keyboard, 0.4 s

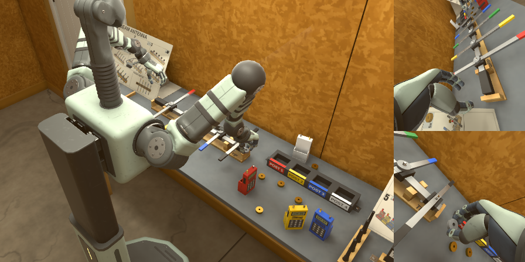R 176 926 976, 0 100 0, 75 0 66, 20, tips 13 22 105, 20 55 106, 5 55 105, -8 35 51. L -209 900 1422, 0 100 0, -98 0 22, 35, tips 13 -16 104, 20 -63 105, 6 -64 106, -8 -34 56. Base. Camera 1031, -1 65 76, 100 2 0

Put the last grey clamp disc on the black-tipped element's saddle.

R> a13 r12 w56 q22 x16 thumb -1 -2 0 middle 0 -1 0 ring 0 0 1 L> x1
